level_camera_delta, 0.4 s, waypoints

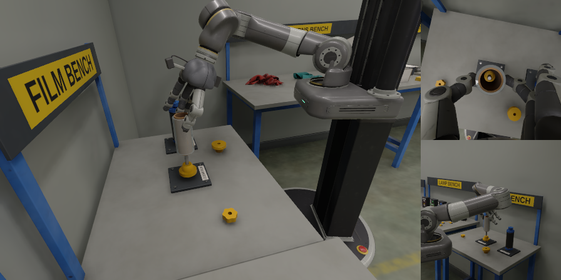R -92 249 608, -41 90 -16, -36 0 93, 51, tips 0 -39 176, 30 103 173, 0 35 178, -30 103 173. Base. Camera 462, -2 47 88, 100 5 0

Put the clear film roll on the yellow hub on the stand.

R500550500500500500485t500513497i500505496m500481495r500505496 B500500500
